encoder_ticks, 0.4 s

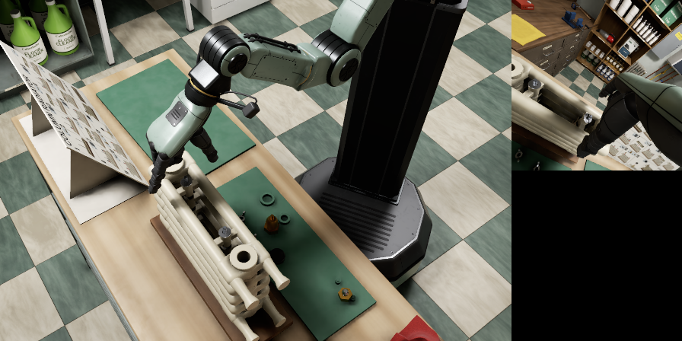R joints 28 33 95 -3 -91 4, 677 -303 275, 0 0 -100, 84 -54 0, 81, tips 20 -12 148, 20 124 149, 8 52 90, -14 49 79. Torso joints 792. Base. Camera 1227 77 1126, -56 -23 -79, -38 93 0
2362,2420,3130,2011,1013,2094,81,20,-12,148,20,124,149,8,52,90,-14,49,79,792,0,0,2048

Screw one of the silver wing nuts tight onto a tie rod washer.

2361,2427,3140,2010,996,2093,80,19,-9,148,20,121,149,8,52,89,-14,49,79,792,0,0,2048
